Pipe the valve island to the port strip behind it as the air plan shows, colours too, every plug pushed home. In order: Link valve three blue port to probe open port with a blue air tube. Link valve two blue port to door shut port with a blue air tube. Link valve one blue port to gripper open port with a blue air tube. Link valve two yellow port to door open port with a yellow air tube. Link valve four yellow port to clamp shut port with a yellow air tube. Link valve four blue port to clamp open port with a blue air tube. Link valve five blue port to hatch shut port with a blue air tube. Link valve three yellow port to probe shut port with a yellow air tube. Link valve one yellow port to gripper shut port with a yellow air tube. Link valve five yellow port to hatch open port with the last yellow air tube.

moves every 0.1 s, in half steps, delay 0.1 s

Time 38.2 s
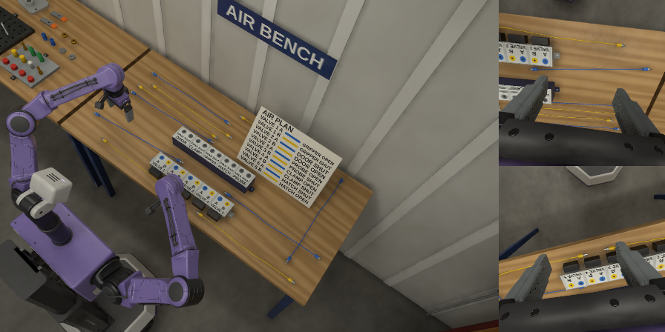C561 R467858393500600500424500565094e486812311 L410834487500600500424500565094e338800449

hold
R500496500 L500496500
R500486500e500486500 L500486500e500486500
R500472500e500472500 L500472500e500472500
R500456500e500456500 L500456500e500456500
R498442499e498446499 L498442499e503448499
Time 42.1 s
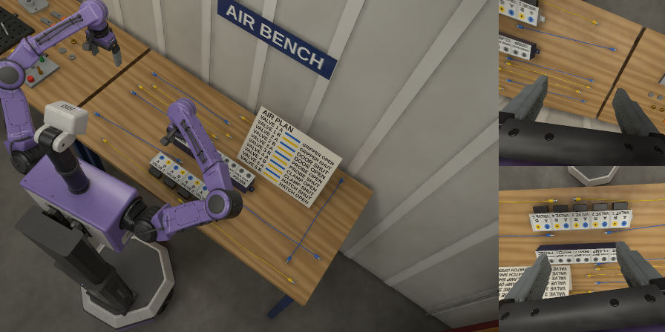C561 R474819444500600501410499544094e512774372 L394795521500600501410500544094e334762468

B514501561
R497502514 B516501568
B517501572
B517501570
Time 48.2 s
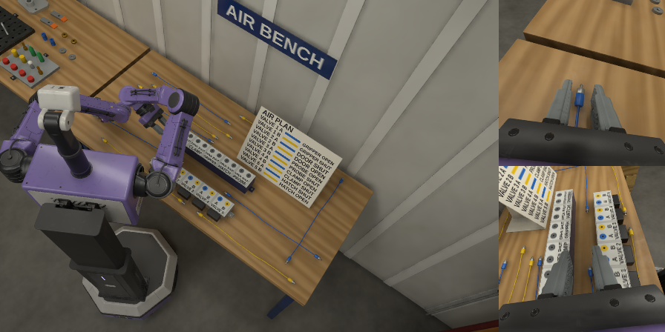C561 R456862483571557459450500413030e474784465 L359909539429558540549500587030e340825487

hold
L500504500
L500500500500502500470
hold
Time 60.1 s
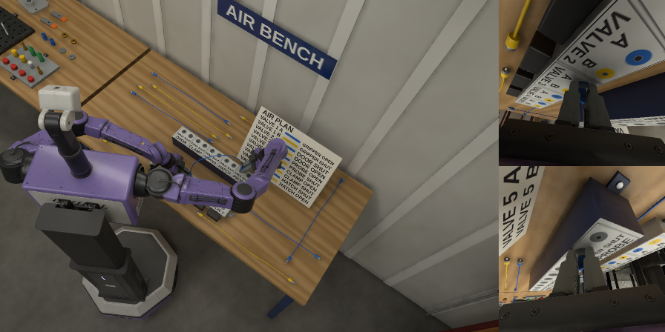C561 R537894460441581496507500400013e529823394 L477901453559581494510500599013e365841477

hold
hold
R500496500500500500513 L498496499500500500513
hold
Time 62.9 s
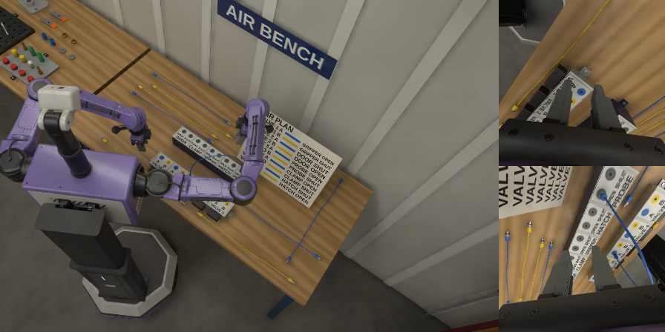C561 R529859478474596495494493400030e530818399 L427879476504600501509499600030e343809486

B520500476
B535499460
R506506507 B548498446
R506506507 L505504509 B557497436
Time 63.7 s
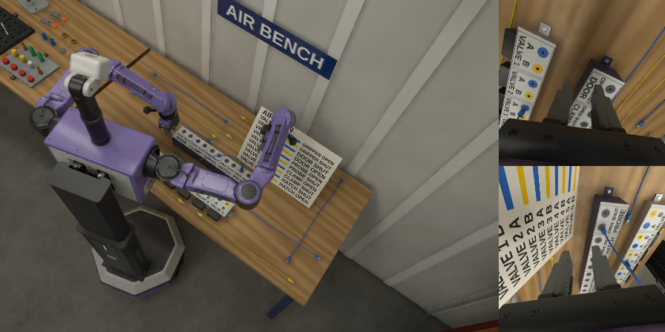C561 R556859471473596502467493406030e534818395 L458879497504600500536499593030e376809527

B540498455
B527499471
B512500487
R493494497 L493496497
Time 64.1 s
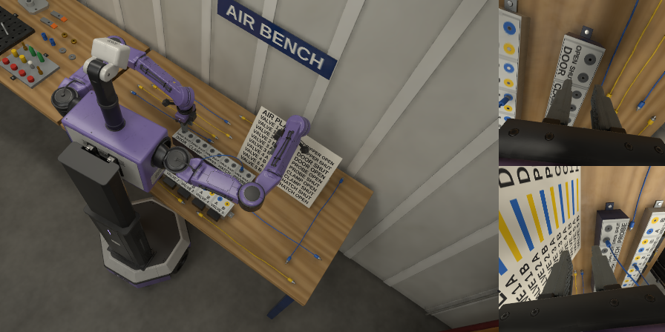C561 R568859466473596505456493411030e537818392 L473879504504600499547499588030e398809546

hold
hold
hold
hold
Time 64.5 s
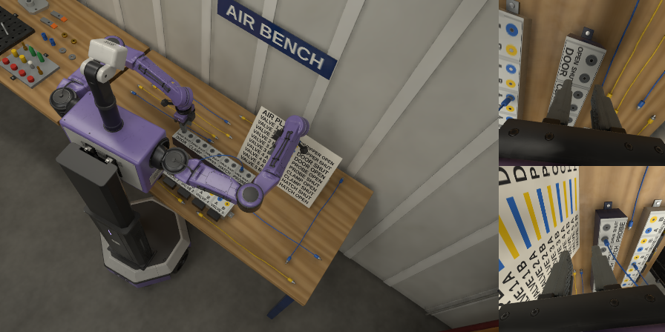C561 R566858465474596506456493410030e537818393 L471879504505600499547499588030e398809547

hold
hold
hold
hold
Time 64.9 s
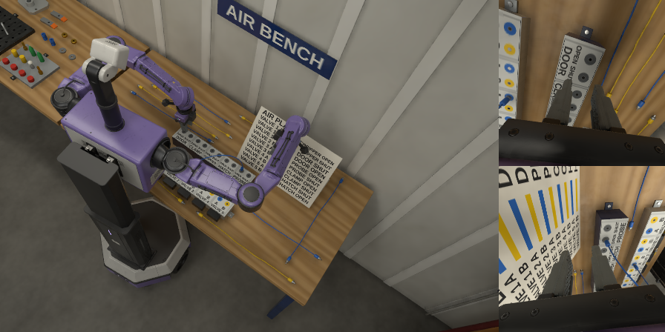C561 R567859466474596505456493411030e537818393 L472879504504600499547499588030e398809547

L500500500
hold
hold
R483502515494502493500 L487502523506500507500
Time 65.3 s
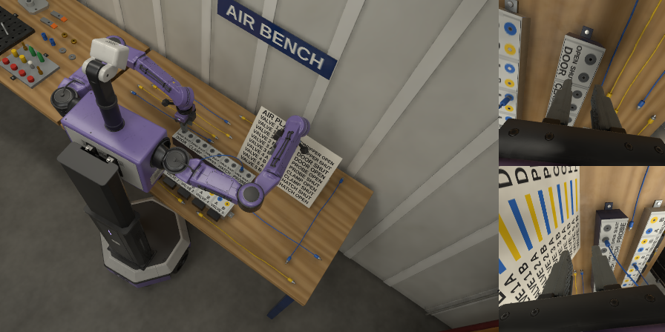C561 R567859466474596505456493411030e537818392 L472879504504600499547499588030e398809547

R466504532487502489500 L474506550509500514500
R444510555481504482500 L455510585516500524500e485480505
R428512573477506478500 L444512609522502532500e483480506
R417516585472506474500 L433512626526502536500e483482506
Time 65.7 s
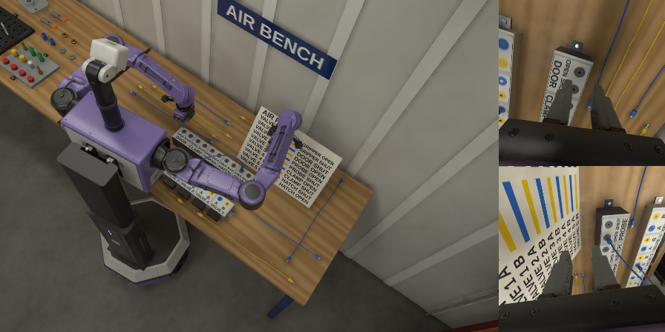C561 R561860471480598499454490412030e538817395 L467880512496600505547497588030e397807547

R412516590471506471500 L429510635528502539500e483478504
R412518592471506469500 L427510639528502539500e483482504
R412520592475506466500 L427508639526502538500e486484503
R416524591475504464500 L427506639524502537500e485490505
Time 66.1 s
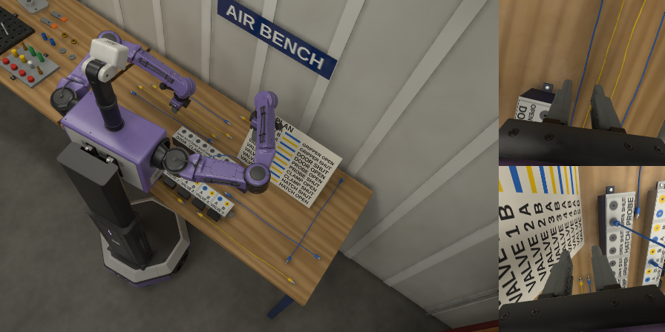C561 R547863486496598483448483416030e542812409 L456882534475595520549495587030e394804548

R420526593476504463500 L427504639524504537500e484498507
R424528594477502461500 L427502639523504535500
R430532595478502459500 L427502639522504532500
R436536595478500459500e448478669 L429502640518504531500e483512510
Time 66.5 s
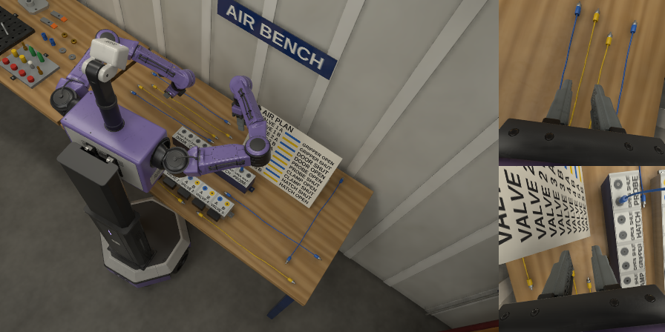C561 R534867501517594469443483419030e543806433 L444883556458585531552494585030e391804549

R443540594480498458500e432490665 L430502638516504530500e480520512
R452544595483498457500e421504656 L433506637515504527500e480528512
R459548593485496457500e407516646 L434508638513506527500e482534512
R465554594485496455500e396534637 L437512636511506526500e486540509
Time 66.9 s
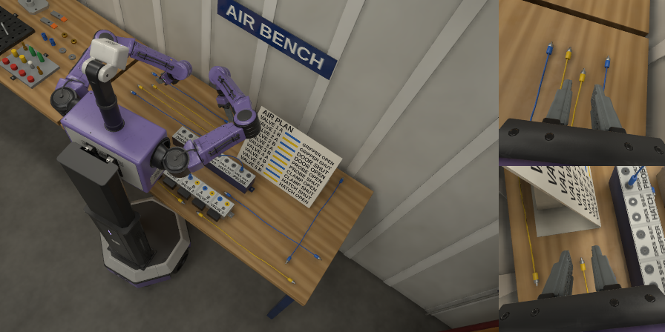C561 R525874517539582458440488421030e533803461 L433883579445574539554496584030e388806551

R470560591487494456534 L438518635511506526534e493548508
R477572585487494458500 L442532625512506524500e499554504
R483582575490494461500e419558569 L449548611511506522500e509564499
R487586553492494471500e402596562 L464560580509506516500e515566495
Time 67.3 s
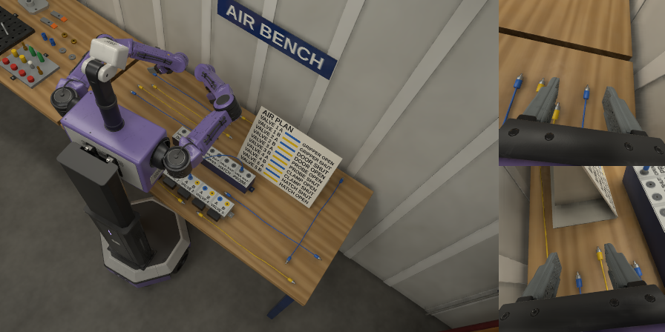C561 R520884531558566453440496420064e514810483 L423887600437563544557499582064e387813552

R493580534495496481500e425590537 L481564548506504511500e521560491
R496568520496498490500 L496558522e520548488
R502554505 L499550508e513540490
R503534499 L501532503e505524493
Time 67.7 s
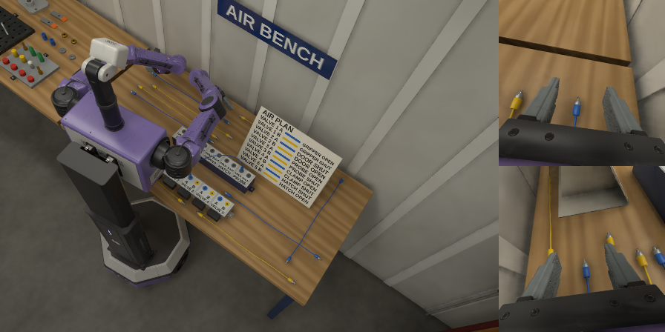C561 R518897537566557452441500419064e500825491 L419897609433558547558500582064e390823551

R503518499
L501506498
hold
hold
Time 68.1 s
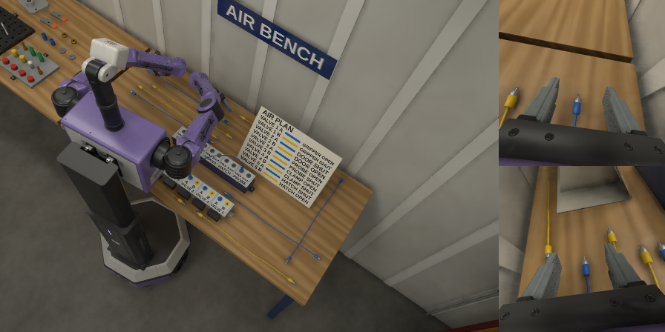C561 R519900537566557452441500419064e498829491 L419900609434558548558500581064e391827550

hold
R503518499500498500466 L503518497500500500466
R503536497500496500500 L506536496
R503550497500494500500 L506550496
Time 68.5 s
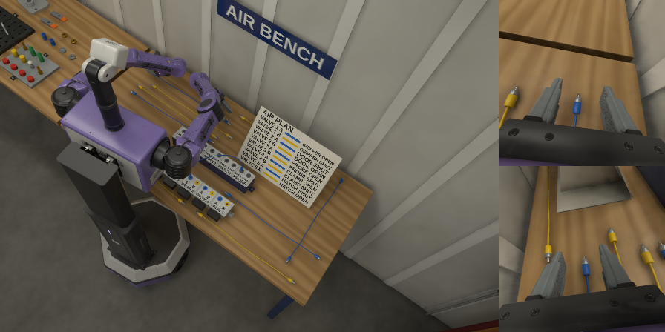C561 R519902537566558452442500419030e498830491 L420902608434558548558500581030e392828550

R505550498 L505552498
R503546499 L503546499
R501538498 L501538498
R500524500 L501524498
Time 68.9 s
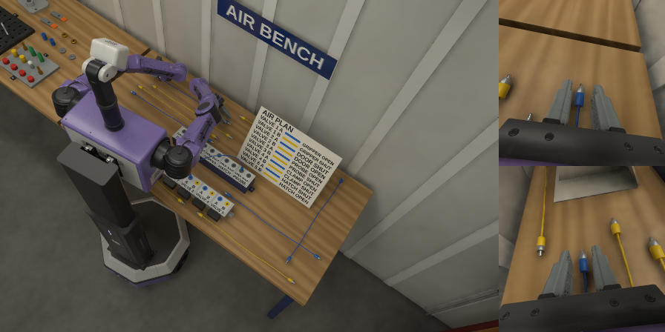C561 R520910537567557453443500418030e495836491 L420910608433557547558500581030e395834547

hold
R500504500
R500502500500500500470 L500502500500500500470
hold
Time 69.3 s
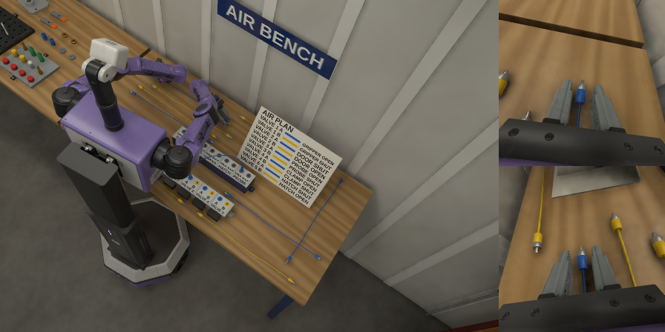C561 R519911537568557454443500418030e494837491 L420911608433557548558500581029e396835546

hold
L500502500
R500498500 L500500500
R500490500 L500492500
R500478500 L500482500
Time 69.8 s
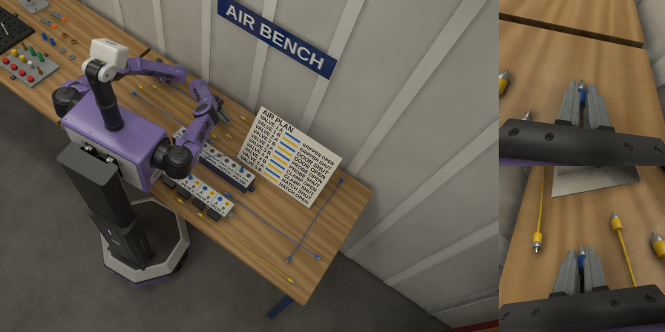C561 R519911537568557454443500418013e494837491 L420911608433557548558500581013e396835546

R500470500 L500472500
R500470500 L498468499
R500478500e512486496 L498476499
R500488500500500500500e510496496
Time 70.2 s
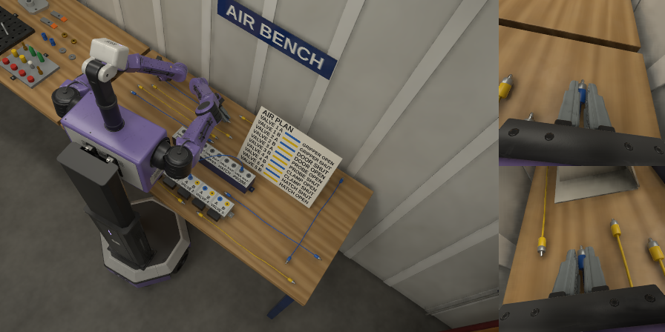C561 R519907537568557454444500417013e496834491 L420907608434558548558500581013e394832548

hold
hold
hold
hold
hold
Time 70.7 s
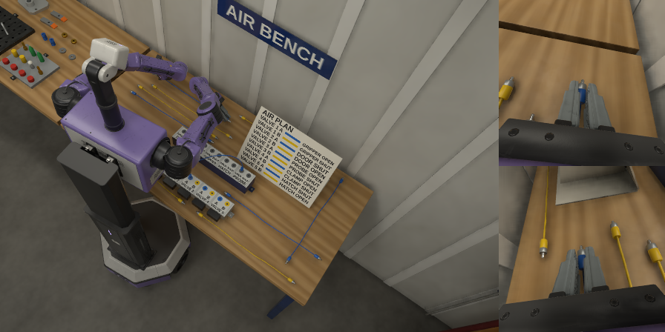C561 R520906537568558454444500417013e498833491 L420906608433558548558500581013e394831548

R498476499499498502500 L501478496499500497500e486486509
R497454501500494506500 L505456493498500495500e476466516
R496436499500488517500 L510436480493496486500e461444523
R496434494500480526500 L512434464485494477500e451432526
R496448490502474533500 L518448443480492468500e443436525
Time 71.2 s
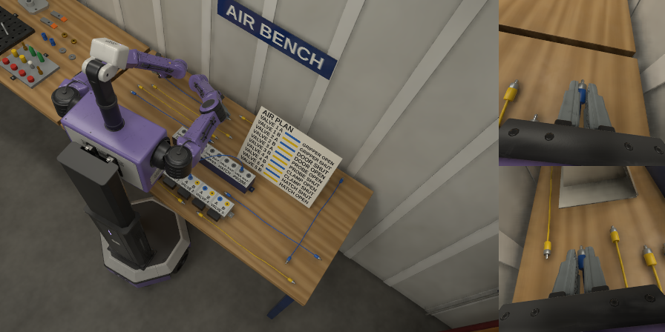C561 R519899537567561457447497415013e505825489 L421900607436561546558499582013e389823551

R497464486503470536500 L521466425475494464500e437446522
R497480481503468536500 L525484409474492462500
R496488479504466534500 L529494400472492461500
R494492478504466534500 L532500392473492459500
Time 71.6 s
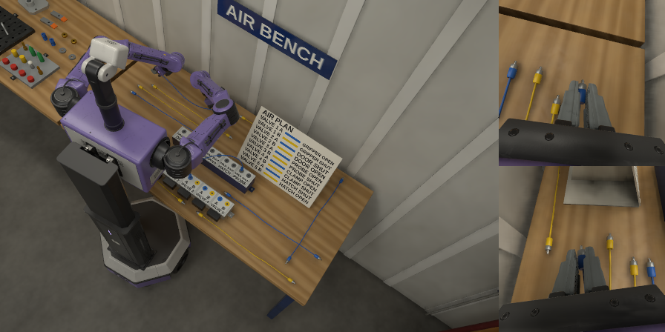C561 R519894535561572467462490408013e515819483 L424894596447576537555498583013e381817554

R494494478504468534500e566500438 L533502390472492461500e447490509
R493496480503472531500e553510442 L531500400477492465500e450494506
R493496484501478524500 L524500417480494470500e459504505
R496498490500486515500 L517500446
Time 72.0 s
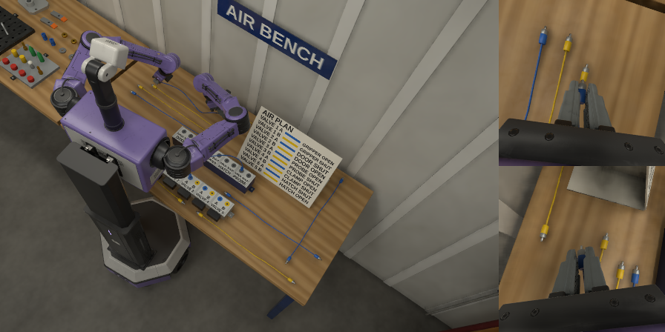C561 R517893531551584479482487403013e526818473 L430894579464590523552498586013e372814556

hold
R498500499 L502502490497498497500
hold
hold
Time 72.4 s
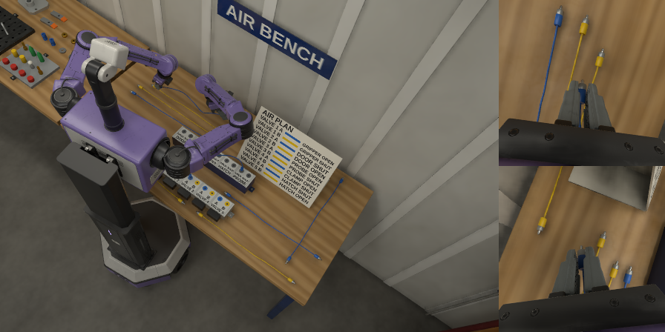C561 R517892530546587483489486402013e529818469 L432894573471594518550499587013e369814556

hold
L500500500 B495500501
B483500506
B468500511
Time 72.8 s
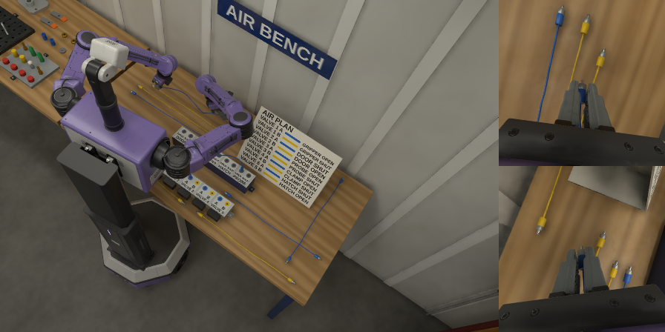C561 R517893530546587482489486402013e528818469 L431895572471594517549499587013e369814555

B457499516
B457499517
B467499513
L503502503 B484500505
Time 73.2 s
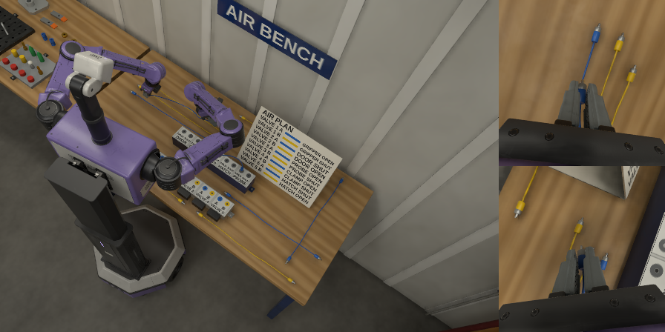C561 R504892518547587485493487401013e520818460 L417894557471594517546498589013e357814540

hold
hold
hold
hold
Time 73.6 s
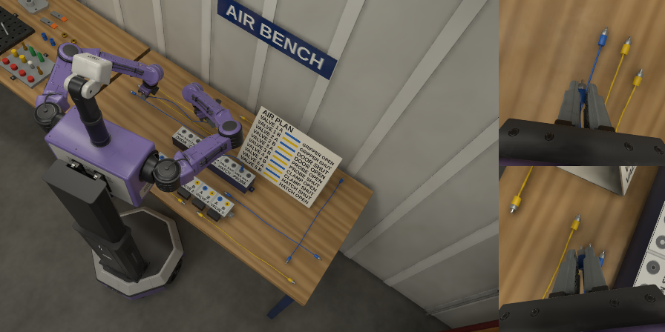C561 R504893519547587484493486401013e518818457 L417895557470594516545499589013e354814536

hold
hold
hold
hold
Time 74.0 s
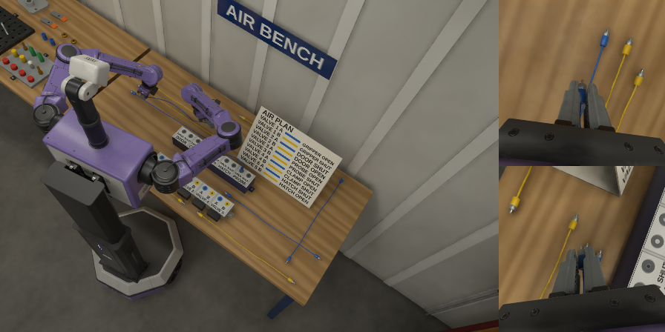C561 R503892517547587485493486401013e518818457 L417894556471594516546499589013e355814536

hold
hold
hold
hold
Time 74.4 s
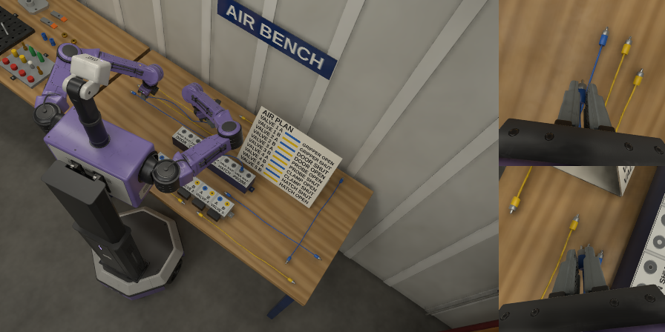C561 R503892517547587485493486401013e518818457 L417894556470594516546499589013e355814536

hold
R500500500499498502500 L503500497
R497498497499492508500 L511500478497498490500
R493498495500484517500 L520500454495496481500
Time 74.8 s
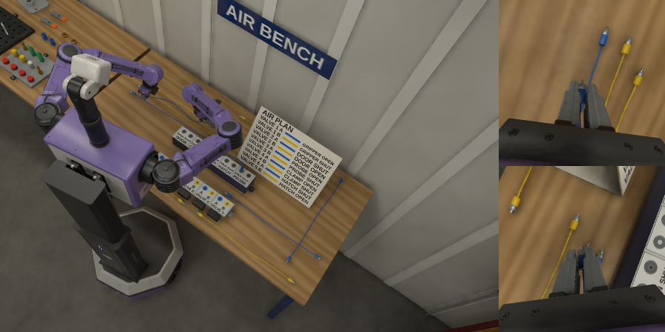C561 R503892518547587485494486401013e518818457 L417894556470594516546499589013e355814536

R490498492499478525500 L533500429493494469500
R487496490498472532500 L542498411493494465500e468506500
R483494489497470533500 L548496396491494462500e468514500
R481492488497468535500 L548496390491494464500
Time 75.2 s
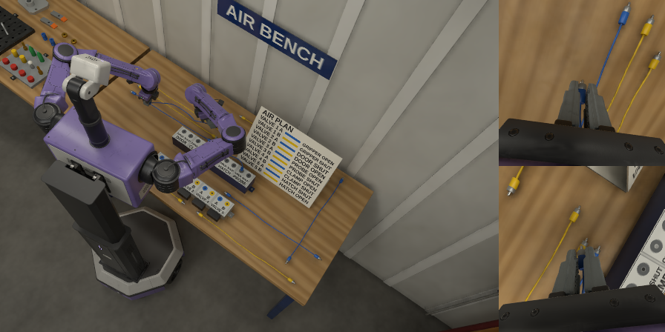C561 R501892516534594490511485402013e523820451 L423894542488599512542494591013e350814536

R477488487495470535500 L548492384490494466500
R475484486494470536500 L547492381491494468500
R471480486492472538500e516512472 L544488378490494470500e506510500
R471476486492472538500 L544486373490494470500e508512501
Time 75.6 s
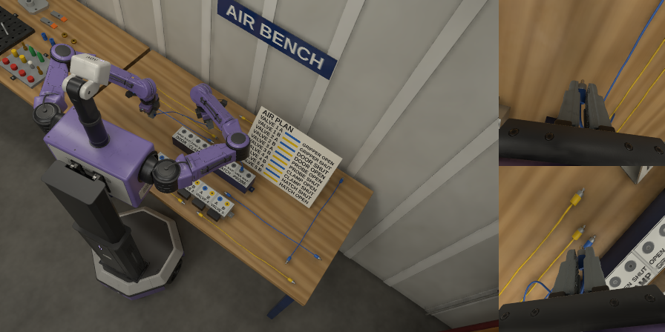C561 R497890514516598491531486406013e526821445 L431893523506600507537491592013e349815536

R470474488489474539500 L542484373490492472500e519514501
R468472487489474539500 L543482371490490472500e530510501
R470470490486476540500 L540482372490488472500e537510500
R469470492486476540500 L539482369488488471500e539514500
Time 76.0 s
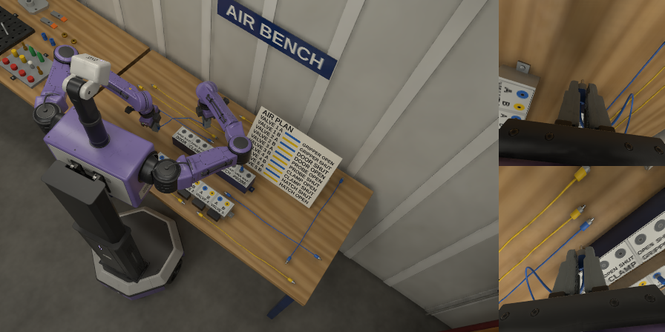C561 R493886512498599486545489411013e527822443 L437891505520598503532490594013e351817537

R471470497484478539500 L538480371485486468500e540522497
R470472499483480538500 L537480375484484465500e538534496
R470476499483480538500 L539484380482484463500
R467486496481480538500 L541494385483482461500
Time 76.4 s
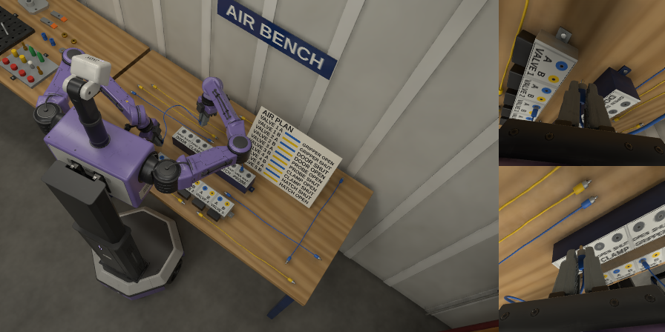C561 R488881512479595476558492419013e527823445 L444888484537593499522493597013e358820536

R464506488483480536500 L551510400482484463500
R459526479485482533500 L560528419485486468500e550582477
R459542473490486526500 L561542445488490476500
R462546470493492517500 L556548468
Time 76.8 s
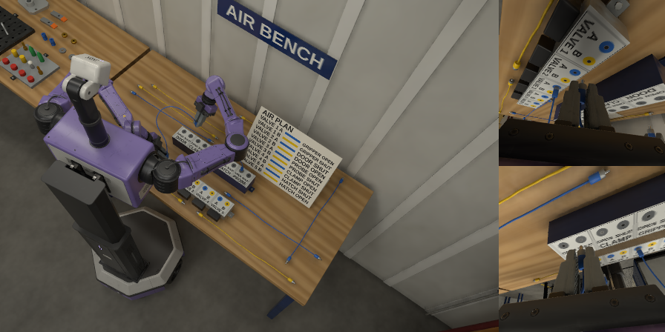C561 R481883509463585463568498427013e524826449 L454890467556583494512499599013e369833533

R470542473496496509500 L542544487
R477534478 L532536495500498496500
R486522486 L520524499
hold
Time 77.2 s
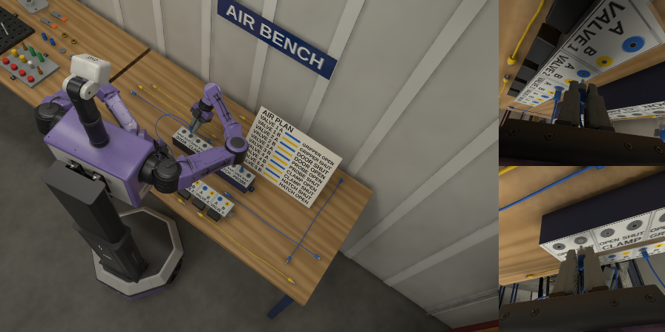C561 R477889505460583461570500428013e524830448 L460896465558581494510500599013e372838531

R496504499
hold
hold
hold
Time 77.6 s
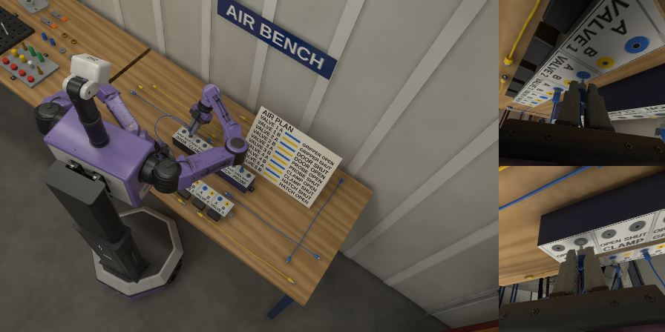C561 R477890505460583461570500428013e524830447 L460897465559581494510500600013e373839530

hold
R501504498 L500504500
R501508498 L498508499
R501512498 L498514499
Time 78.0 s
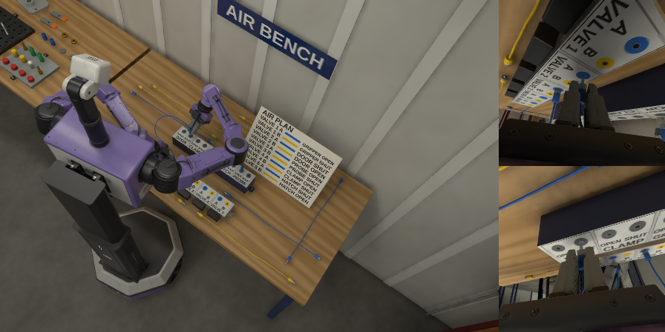C561 R477890505460583461570500428013e524830447 L460898465559581494510500600013e373839530

R500516500 L498516499
R500518500 L499518502
R500520500e496518500 L500520500
R502522501 L500524500
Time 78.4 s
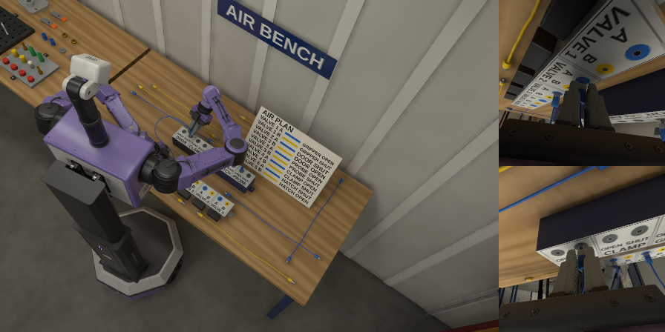C561 R477892504460583461570500428013e524831447 L460900465559580494510500600013e373840530

R502526501 L500526500
R502526501 L500526500
hold
R500508500 L499508502
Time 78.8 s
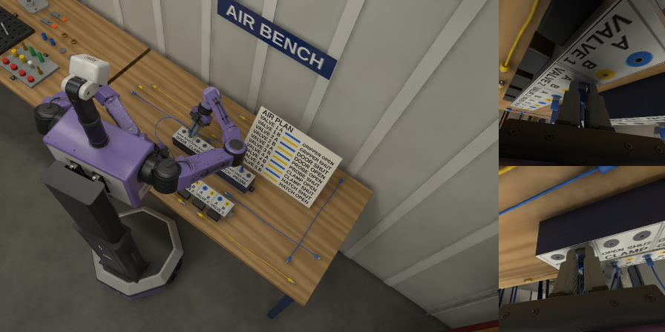C561 R477894504459583461570500428013e523833448 L460901465561579495510499600013e372842529

R500498500 L499500502
R500496500 L499498502
hold
hold
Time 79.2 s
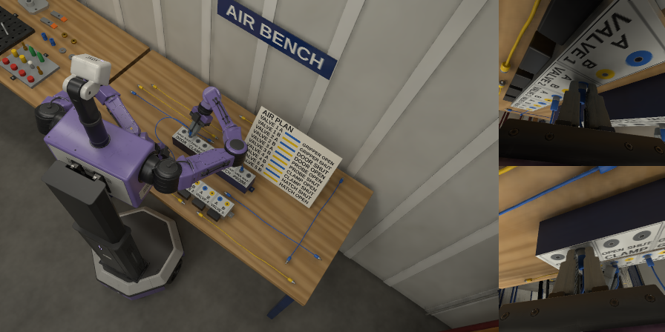C561 R477894504460583461569500428013e523833447 L460901465559580494510500599013e372841530

hold
R500496500500500500513 L498498499502500501513
hold
L498498499
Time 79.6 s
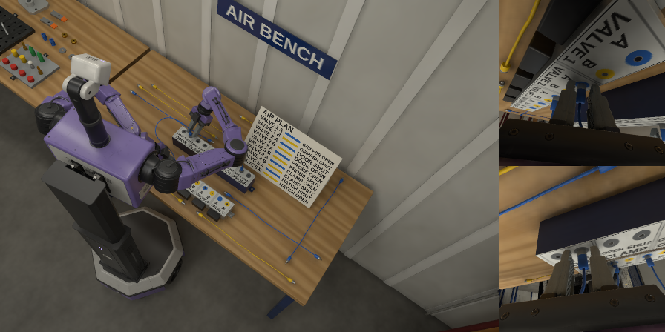C561 R477894504460583462569500428026e523833447 L460901465559581494510500599026e373841529

hold
R505488504 L495488502e494496504
R513466511499500497500 L483466504499500502500e487482510
R520442519499506491500 L468442509502502505500e482460519
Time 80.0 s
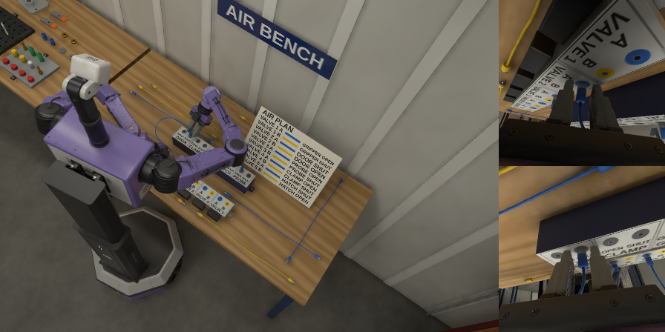C561 R477893505460583461569500428026e523833447 L460900465559581494510500599026e373841530

R528422526501512481500 L454422518504504510500e478436523
R533420530501520470500 L444420532508506518500e473418526
R534430529501524464500 L440430547512508524500e467410523
R530450527500526461504 L439448566514510529504e455412521
